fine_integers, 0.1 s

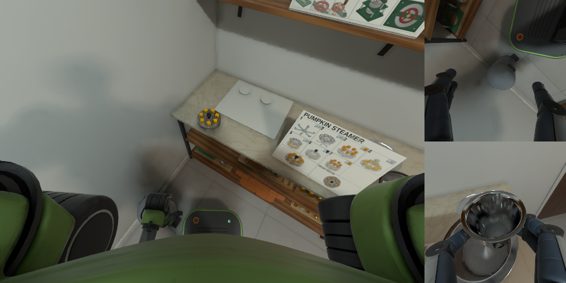R 218 -919 1001, 66 -57 -50, -66 -75 -1, 56, tips 0 -38 145, 12 36 147, -12 35 146. L 172 230 777, 28 9 -96, -96 -6 -28, 126, tips 0 75 145, 12 -74 147, -12 -74 147. Base. Camera 96 -2 1645, 50 1 -87, 3 -100 0
21818,-91940,100124,23011,-8644,13298,5610,0,-3758,14487,1151,3650,14658,-1152,3474,14626,17168,22962,77696,-21111,19533,-2067,12610,0,7516,14545,1152,-7404,14656,-1151,-7403,14656,0,0,0

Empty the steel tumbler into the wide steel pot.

21709,-94122,99475,22953,-8584,13303,4144,0,-1658,14040,1151,1768,14271,-1151,1588,14225,17170,22995,77691,-21122,19535,-2055,12610,0,7519,14542,1151,-7410,14652,-1152,-7410,14652,3,5,-3
